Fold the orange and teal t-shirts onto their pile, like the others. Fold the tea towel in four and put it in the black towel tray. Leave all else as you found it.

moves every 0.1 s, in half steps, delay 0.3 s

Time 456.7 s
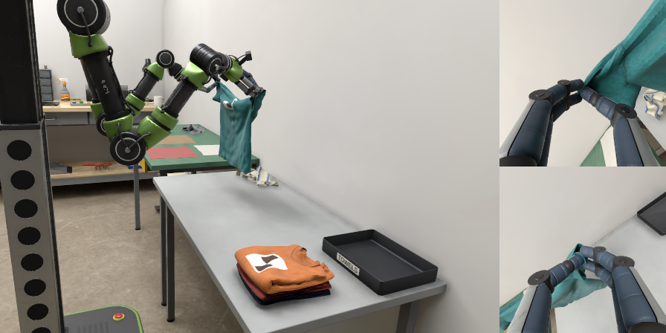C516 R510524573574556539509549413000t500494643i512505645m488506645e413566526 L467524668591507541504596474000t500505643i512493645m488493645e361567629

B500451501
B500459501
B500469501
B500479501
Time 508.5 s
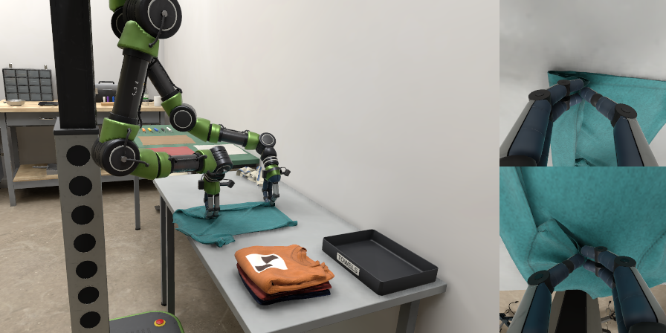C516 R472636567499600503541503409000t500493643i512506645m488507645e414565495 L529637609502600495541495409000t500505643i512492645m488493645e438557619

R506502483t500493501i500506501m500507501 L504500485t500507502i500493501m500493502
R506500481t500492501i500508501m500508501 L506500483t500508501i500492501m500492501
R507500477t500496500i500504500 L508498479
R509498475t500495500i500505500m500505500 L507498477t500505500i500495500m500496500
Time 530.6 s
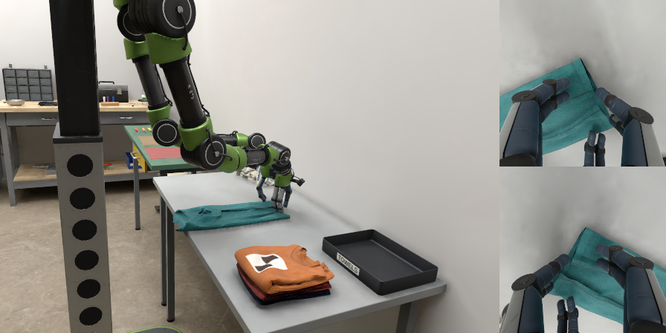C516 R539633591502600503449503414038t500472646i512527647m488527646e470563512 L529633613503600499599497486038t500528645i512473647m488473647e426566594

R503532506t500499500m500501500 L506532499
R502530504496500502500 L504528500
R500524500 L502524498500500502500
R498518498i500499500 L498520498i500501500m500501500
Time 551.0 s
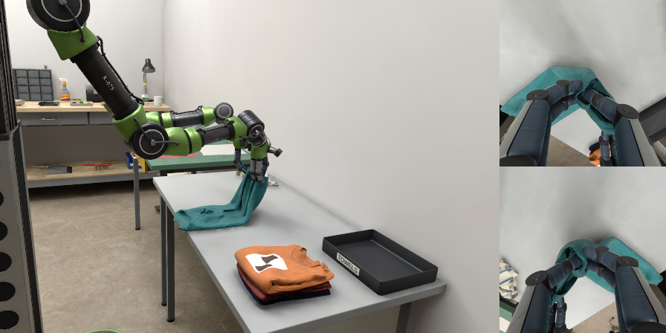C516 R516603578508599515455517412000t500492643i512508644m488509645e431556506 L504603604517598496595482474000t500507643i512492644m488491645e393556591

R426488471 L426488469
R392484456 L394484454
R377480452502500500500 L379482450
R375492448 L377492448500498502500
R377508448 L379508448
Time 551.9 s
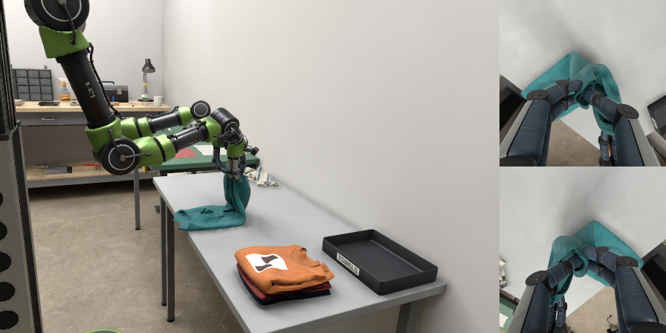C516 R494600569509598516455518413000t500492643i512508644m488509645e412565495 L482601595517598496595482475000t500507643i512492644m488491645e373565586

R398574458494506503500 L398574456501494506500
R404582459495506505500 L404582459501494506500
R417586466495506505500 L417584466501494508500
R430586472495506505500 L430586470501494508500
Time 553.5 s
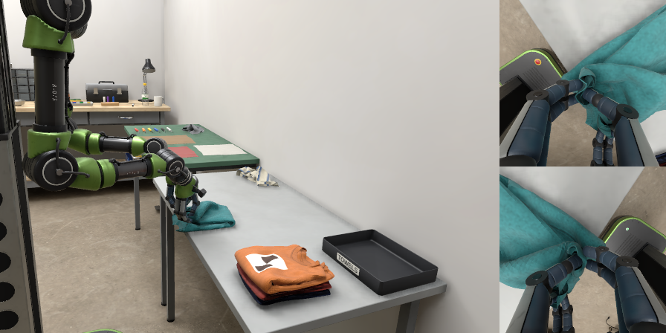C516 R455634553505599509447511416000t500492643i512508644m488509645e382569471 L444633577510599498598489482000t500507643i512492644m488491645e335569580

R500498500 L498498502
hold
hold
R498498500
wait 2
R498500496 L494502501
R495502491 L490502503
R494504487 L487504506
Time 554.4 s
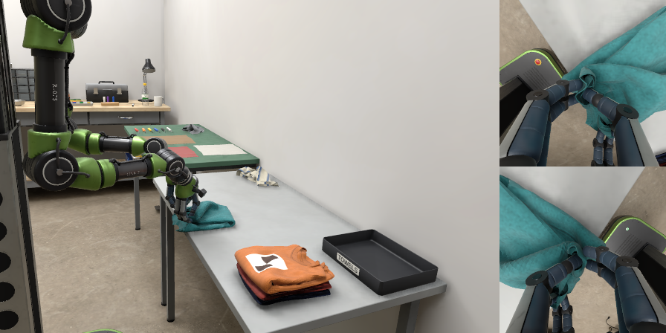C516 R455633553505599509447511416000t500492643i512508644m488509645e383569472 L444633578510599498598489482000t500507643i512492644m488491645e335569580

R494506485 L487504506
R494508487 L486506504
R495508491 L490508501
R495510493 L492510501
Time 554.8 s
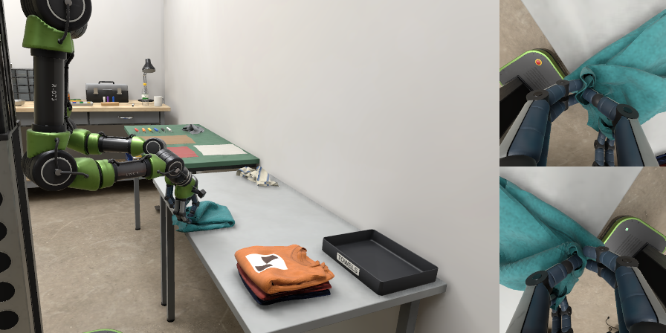C516 R454634552505599509447511416000t500492643i512508644m488509645e382569471 L442634578510599498598489482000t500507643i512492644m488491645e334569580

R495510495 L492510501
L494508501
hold
hold
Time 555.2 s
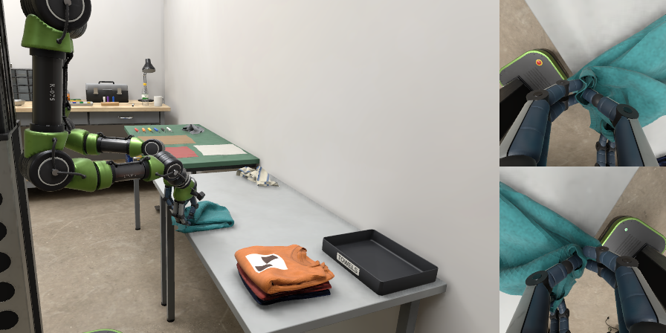C516 R454635550505599509447511416000t500492643i512508644m488509645e381569470 L441635579510599498598489482000t500507643i512492644m488491645e333568580

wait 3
R498500496 L496500498
R495500495t500503499i500499499m500498499 L492500501t500498499i500502499m500502499
R493500491t500495501i500506501m500504501 L488502501t500506501i500495501m500495501
R491500489t500490503i500509502m500507502 L486502502t500510503i500492502m500493502
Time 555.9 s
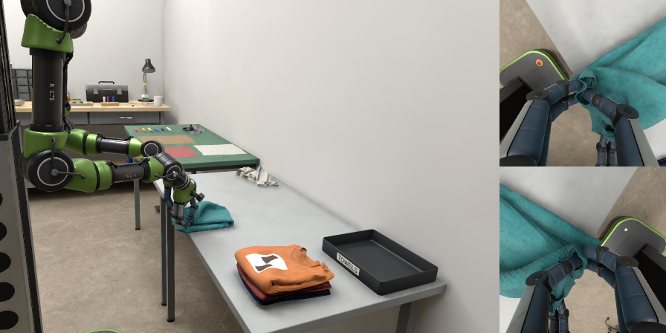C516 R454636550505599509447511416000t500492643i512508644m488509645e381568470 L441636579510599498598489482000t500507643i512492644m488491645e333568580

R490500487t500486503i500512502m500511502 L484500502t500515503i500488502m500488502
R490500485t500491502i500507501m500506501 L482498502t500509502i500493501m500494501
R488500483t500492500i500508500m500508500 L480498502t500509500i500492500m500492500
R488498481t500496500i500504500m500504500 L476498503t500504500i500496500m500496500
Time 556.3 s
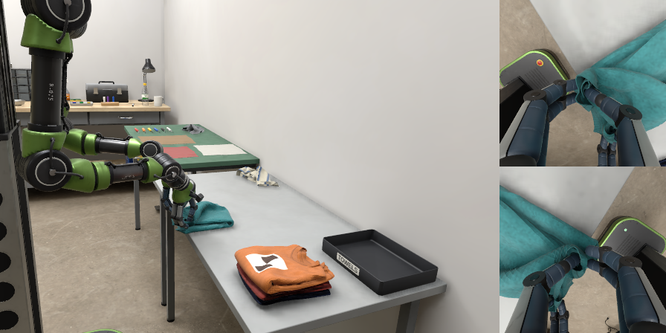C516 R453636549505599509447511416011t500485644i512514646m488514646e380568469 L439637579510599498598489482011t500514644i512486646m488486646e331568580

R485496478t500495500i500506500m500506500 L474496503500498498500t500506500i500494500m500493500
R483490476504502498500t500496500 L472490503500498496500
R483478478509502493500t500494500i500506500m500506500 L474476501499498488500t500506500i500494500m500494500
R486464484515500490500t500496500 L478464501498500482500t500504500
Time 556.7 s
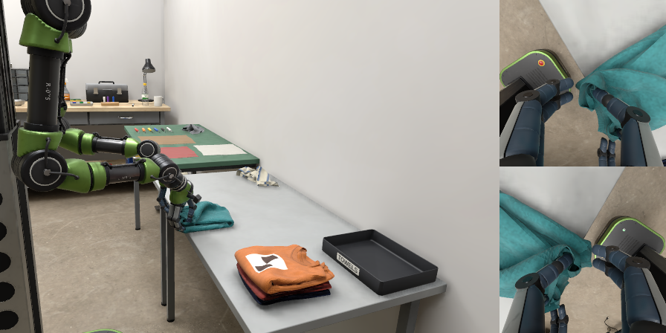C516 R451636546505599509447511416029t500476645i512522646m488522647e378568468 L436636580510599498598489482029t500524645i512478646m488478646e329568580

R498454496521500487500t500495500i500506500m500506500 L494454503497500476500t500505500i500494500m500494500
R509454509524500485500t500496500 L510456503495500472500m500496500
R516466518522500485500 L523466503495500474500
R517480520519500488500 L527480503498500480500
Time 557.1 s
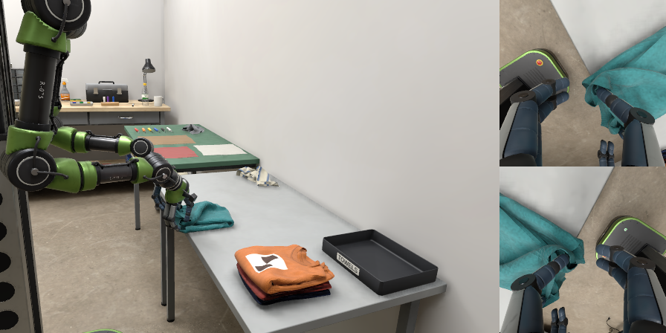C516 R449633543509599514447516417041t500470645i512528646m488528647e373567464 L433633580516599497597483483041t500530646i512472646m488472647e323566579

R515490520513500490500 L527488503498500484500t500501500
R512494519511500493500 L523494503498500486500
L516496502
hold
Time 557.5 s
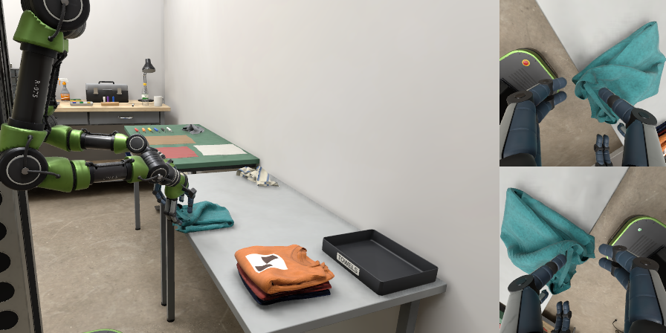C516 R451628546516596525449529419047t500467645i512532646m488531647e370566462 L436628581529596495594471483047t500533646i512468646m488468647e319565578

hold
R500498500
hold
hold
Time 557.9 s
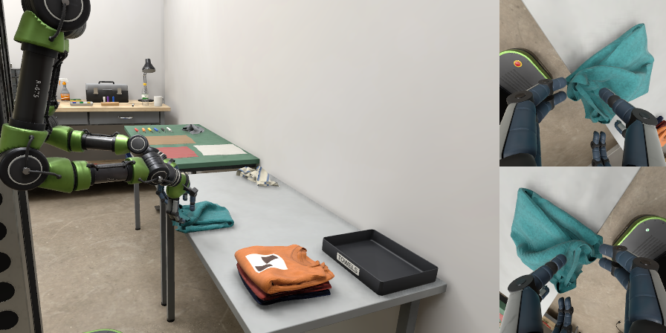C516 R453627548518594528450534420047t500467645i512532646m488532647e370566462 L439627581533594494593466484048t500533645i512468646m488468647e320565578

hold
R502518500t500497500i500503500m500503500 L500518500t500503500i500497500m500497500
R504532502t500496500i500504500m500505500 L502532500t500504500i500496500m500496500
R506532501t500495500i500506500m500506500 L504532500t500506500i500494500m500494500
Ri500504500m500504500 Lt500504500i500496500m500496500
R504506500t500494500i500506500m500505500 L504508500t500505500i500494500m500494500
R504502500t500496500i500504500 L502502500i500496500m500496500
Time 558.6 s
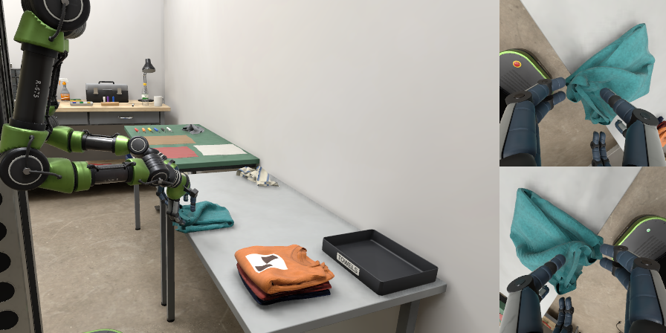C516 R453629548518594529450534420052t500465645i512534646m488534647e371566462 L439629581534594494593466483052t500535645i512466646m488466647e320566578

R504502500t500494500i500506500m500506500 L502502500t500506500i500494500m500494500
R504504500i500504500m500504500 L502504500t500504500i500496500m500496500
R502508500t500495500i500506500m500506500 L502508500t500505500i500494500m500494500
R500512498i500504500m500504500 L500512500i500496500m500496500
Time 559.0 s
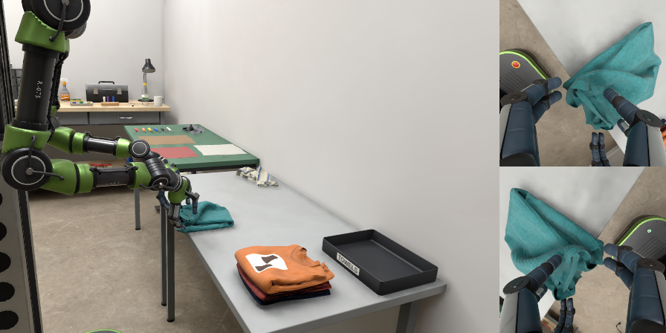C516 R454632548518594529450534420063t500459645i512540646m488539647e372566463 L440632581534594494593466483063t500541646i512460646m488460647e321566578

R500520498t500496500i500504500m500505500 L498518500t500504500i500496500m500496500
R498526496m500503500 L496526500m500497500
R498530496 L496530500
R498532496 L498532500
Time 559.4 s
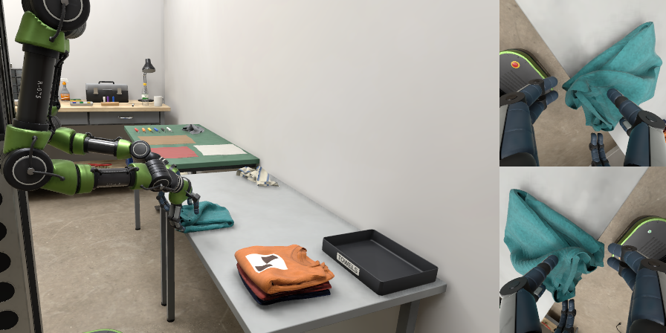C516 R455633548518594529450534420074t500454645i512545646m488545647e372566464 L440633581533594494593466484074t500546646i512455646m488455647e322566578

R498528498 L498528500
R498524498 L498522500
R498518500 L498518498
R498516498 L496516498
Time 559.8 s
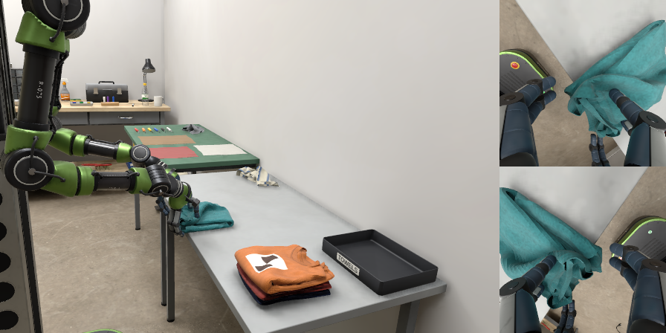C516 R455637548518594529450534420079t500451646i512547646m488548647e372567464 L440637581533594494593466483079t500549646i512453646m488452647e323566578

L498512498
R498506498
R498502500
hold
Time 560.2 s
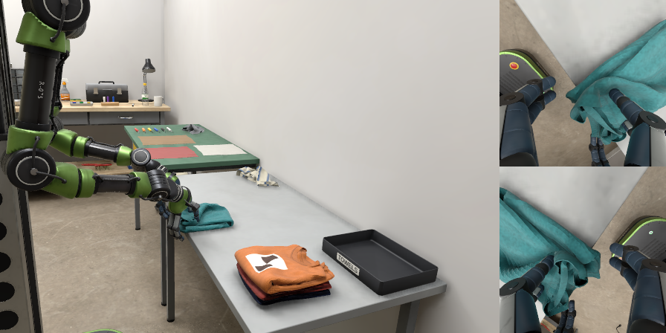C516 R455640548518594529450534420079t500451645i512547646m488548647e373567465 L440640581533594494593466483079t500549646i512453646m488452647e324567578

hold
hold
hold
hold
R500500500
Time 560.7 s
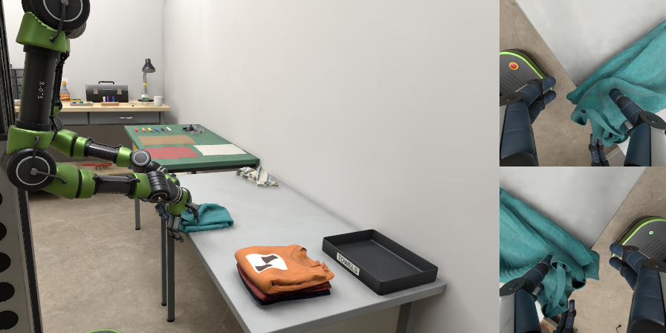C516 R454641548518594529450534420079t500451645i512547646m488548647e373567465 L440641581534594494593466484080t500549645i512453646m488452647e324567578

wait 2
R498504496 L494502501
R495504493 L492504501
R493506489 L488504499
R490506487 L486504498
R488504487 L483502496
R487502490 L485502496
R487502490500500500500t500502500 L485500496
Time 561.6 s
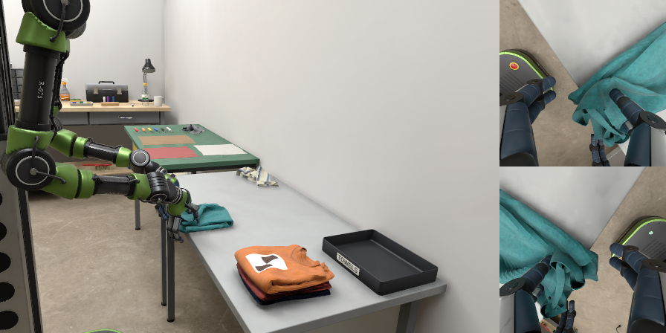C516 R454642547518594529450534420080t500450645i512547646m488548647e373567465 L439642581534594494593466483080t500549645i512453646m488452647e323567578

R487502491 L487500495
R489502491t500503500 L487500495
R489500493 L487500495
R491500495t500504501
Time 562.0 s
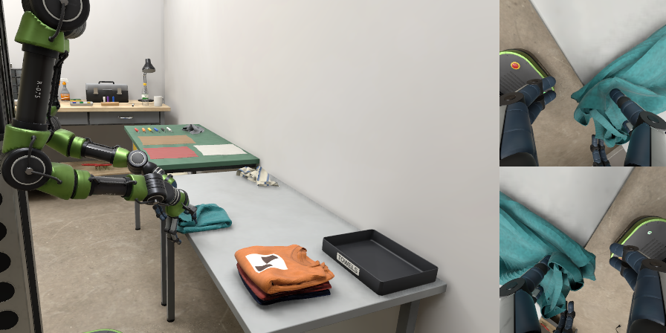C516 R452642546518594529450534420081t500449645i512547646m488548647e371566464 L437642581534594494593466484080t500550645i512453646m488452647e321566578

hold
hold
hold
hold
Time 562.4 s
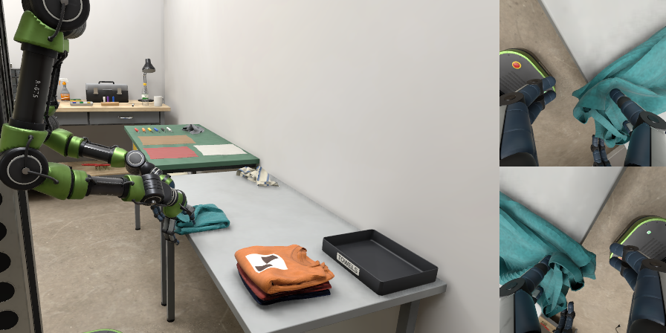C516 R451642545518594529450534421080t500450645i512547646m488548647e370566462 L435642580534594494593466483080t500550645i512453646m488452647e320566578

Rt500504500 L498500500t500498500
Rt500505500i500498500m500498500 Lt500496500i500502500m500502500
R500500502t500504500i500496500m500497500 L500498500t500495500i500504500m500503500
R503500506t500503500 L504498500t500497500m500503500
R505498507500500500500i500498500 L506496497500498498500t500496500m500503500
R505498507t500508500i500495500m500495500 L508496497t500491500i500506500m500506500
R505498505502500500500t500505500i500496500 L508498497500496498500t500499500i500501500m500501500
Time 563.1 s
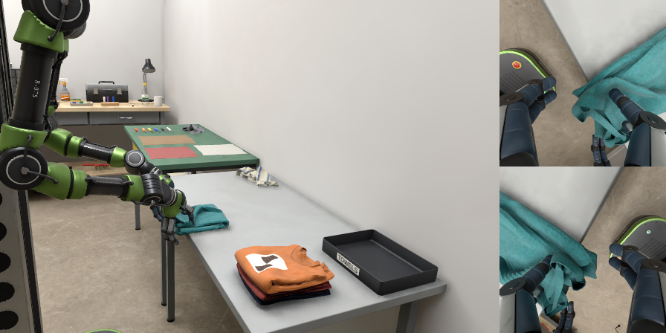C516 R451642545518594529450535421077t500451646i512546646m488546647e370566462 L435642580534594494593466483077t500548645i512454646m488453647e319565578

R505498505502500498500t500505500i500495500m500495500 L508498497500496496500t500494500i500505500m500505500
R505500505504500498500t500505500m500496500 L506500497500494496500t500497500
R505500505504500498500t500504500i500497500 L506498497499494494500t500496500i500503500m500503500
R503500506506500497500i500497500m500497500 L506498497499494494500t500490499i500507499m500507499
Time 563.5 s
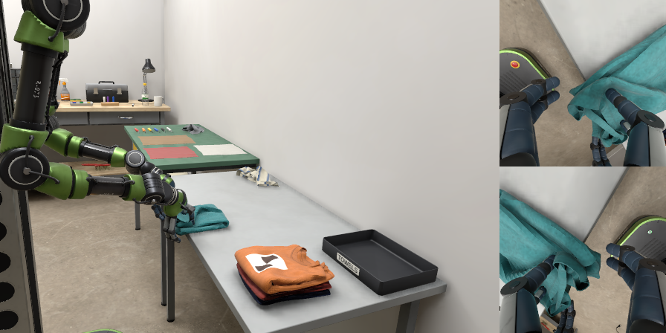C516 R451642546518594530450535421069t500456646i512541646m488542647e371566463 L436641580535594494592465484068t500543645i512459646m488458647e320566578

R503500506506500497500t500505500i500495500m500495500 L508498497499494494500t500495500i500505500m500505500
R503500506506500497500t500505500i500495500m500495500 L508500497499496494500t500496500i500504500m500505500
R505500505505500495500t500505500i500495500m500495500 L508500497499496494500t500497500i500502500
R505500505t500505500i500496500m500495500 L506500497499496494500i500503500m500503500
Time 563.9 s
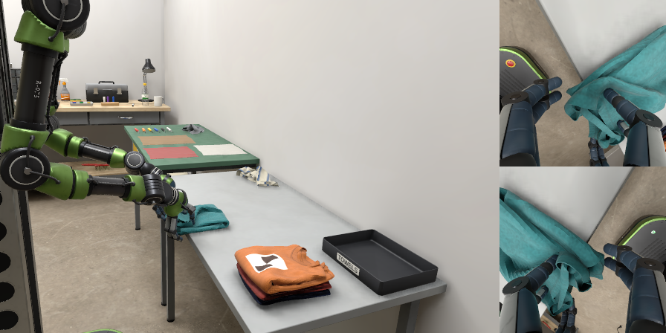C516 R452641547520593532451537421062t500459645i512538646m488538647e371566463 L437641579537593495592463487059t500538645i512463646m488462646e320566579

R505498505505500495500t500505500i500495500m500495500 L506498497499498494500t500496500i500503500m500503500
R503498506t500505500m500495500 L506498499t500490498i500508499m500508499
R503498506t500505500i500495500m500495500 L506498499t500484496i500513498m500513498
R503498506t500505500 L506496499500500498500t500484496i500513498m500513498
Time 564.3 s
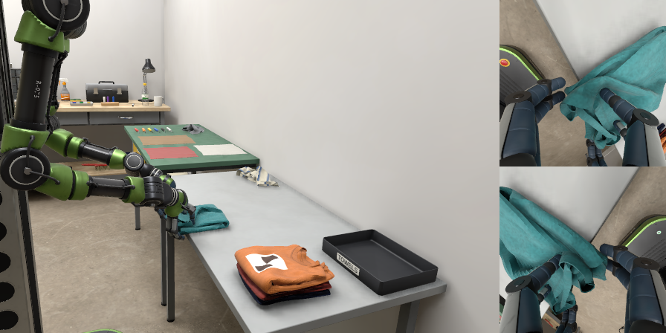C516 R453641548522591534452541423051t500464645i512532647m488533647e371566463 L438641579540591496591460490050t500534645i512467646m488467646e320566579

R503496506498500502500t500505500i500496500m500496500 L506496497500500500500t500487497i500511498m500511498
R503494506491500507500t500502500i500499500m500499500 L506494497501500510500t500491499i500508499m500508499
R503492506481500512500t500507498i500495499m500494499 L506492497503500522500t500495500i500504500
R503490506472500517500t500513496i500490497m500489497 L504490500504500534500t500500501i500500501m500501500
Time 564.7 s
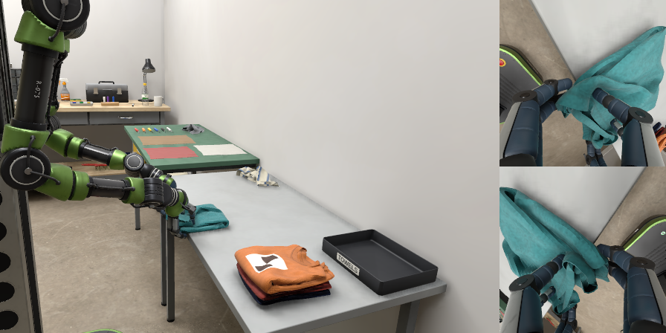C516 R453641549523590536452543423041t500469646i512527647m488527647e371566463 L440641579542591496590458490025t500520642i512479645m488478645e320566579

R502490504468500520500t500517495i500487497m500487496 L506490501504498538500t500505502i500497501m500497501
R504490503468502520500t500514496i500489497m500489497 L506490503504498536500t500508503i500494502m500494502
R506490503472502515500t500508498i500493499m500494499 L506490503504498532500t500505503i500497502m500496502
R506492503479502513500t500507499i500493499m500494499 L506490501503498524500t500499500i500502500m500501500
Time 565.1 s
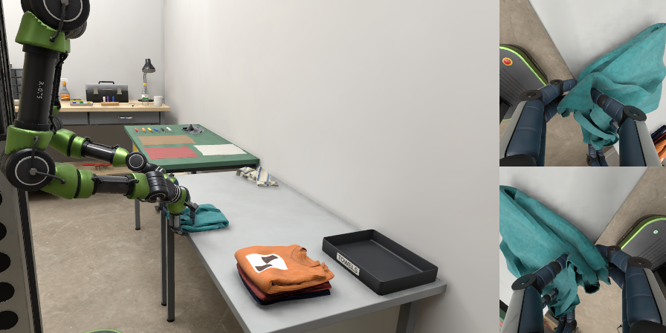C516 R454640550518594530451535420029t500475644i512522645m488521646e374567465 L440640578534594496593465489013t500514642i512484645m488484644e323566580

R504494503487502508500t500502501i500498501m500497501 L508492499t500491497i500507498m500507498
R504496503t500499502i500501501m500499501 L506494499501500508500t500486495i500511496m500511497
R502498504t500501500i500499500m500498500 L506496499t500487495i500510497m500510497
R500498504t500502500i500499500 Lt500491497i500508498m500508498
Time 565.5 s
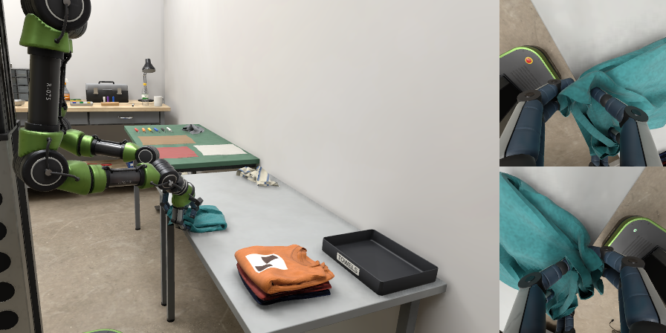C516 R454639550509598515448518417010t500486642i512513644m488513644e379568469 L441639579518598498598482489023t500520645i512480646m488480646e330568580

Ri500498500m500496500 Lt500495499m500505499
Rt500500501i500500501m500498500 Lt500497500i500503500m500502500
Rt500501500i500499500 Lt500496499i500504499m500503499
Rt500503500i500498500m500496499 L500498498t500494498i500506499m500505499
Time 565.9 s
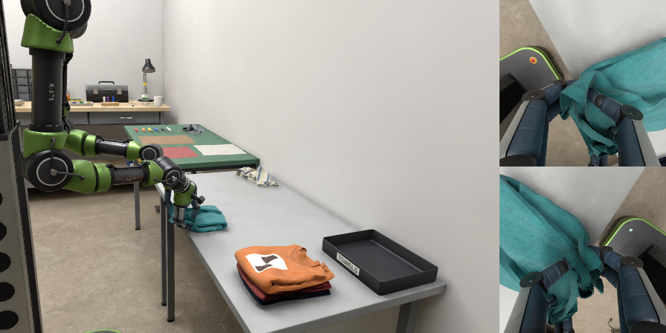C516 R455638551508599512447514416011t500485643i512513645m488514645e381568470 L442638578514599498598486489004t500510641i512489644m488489644e332568580

R500498500i500497499 Lt500492497i500507498m500506498
Rt500503499 Lt500491497i500508498m500507498
Rt500504499i500496499m500495499 Li500508497m500508497
Ri500497500m500496499 Lt500490496
Li500509497
Rm500496499
Rt500504499i500497499m500495499
Lm500508497
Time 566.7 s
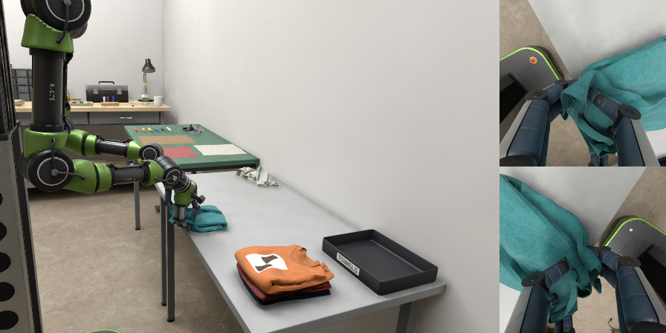C516 R455638551508599512447514416008t500486644i512510646m488512646e381568470 L442638578514599498598486489003t500510643i512490645m488490645e332568581

Li500509496
Rt500505498
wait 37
L498498500
R498490500502500498500 L500488500500502496500
R500476500505498495500 L500476502499504492500
R504462500507498495500 L502462504499506492500
R508450499507498495500t500504499 L505450505499508492500
R510444501506498497500 L509444507499510492500
R512440503506496497500t500504499 L511440509499510494500
